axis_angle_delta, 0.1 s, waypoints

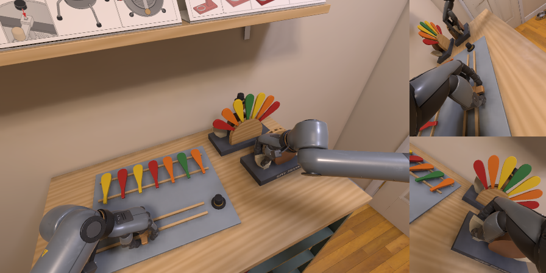R 584 -206 82, 6 12 -99, 100 3 7, 7, tips 16 34 124, 24 56 126, 6 58 125, -14 43 56. L 486 219 30, 2 0 -100, -29 96 -1, 15, tips 17 -24 123, 25 -68 125, 6 -44 75, -13 -40 67. Camera 195 109 592, 73 -22 -64, -33 -94 -5

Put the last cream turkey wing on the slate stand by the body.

right position: 0.0 0.0 -0.7; rotation: -0.53 -0.60 0.60 0.1; gripper: 0.0; thumb: 0.3 1.8 -0.6; index: -0.1 -1.3 -0.5; middle: 0.0 -0.7 -0.3; ring: 0.0 -0.1 0.0
left position: 0.0 -0.1 0.0; rotation: -0.35 -0.44 -0.83 0.4; thumb: 0.0 0.0 0.0; middle: 0.0 0.0 0.1; ring: 0.0 0.0 0.0
